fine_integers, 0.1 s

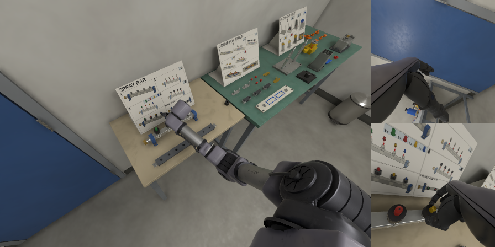R 553 -454 939, 0 1 -100, 64 -77 -1, 13, tips 15 27 124, 22 66 126, 5 44 64, -12 42 56, -28 39 52. L 503 376 929, 42 55 -72, -89 9 -45, 96, tips 15 12 123, 26 -105 124, 5 -106 125, -16 -106 122, -40 -102 103. Base. Head -53 56. Camera 203 -57 1655, 34 -44 -83, -80 -60 0
55252,-45412,93944,-29486,-10583,-97,1327,1456,2690,12425,2217,6616,12556,500,4420,6359,-1167,4183,5632,-2756,3937,5185,50270,37594,92948,-17292,16380,1012,9600,1503,1198,12309,2592,-10543,12444,500,-10619,12530,-1612,-10633,12168,-3972,-10203,10318,0,0,0,-9226,9787

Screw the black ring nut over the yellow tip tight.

55167,-45273,93892,-31194,-3452,72,0,1703,3548,12223,2118,5571,12254,500,4411,6347,-1158,4212,5571,-2739,3969,5135,50277,37594,92940,-17296,16391,1002,9600,1500,1196,12309,2592,-10543,12444,500,-10619,12530,-1611,-10633,12168,-3972,-10202,10318,11,0,3,-9233,9789
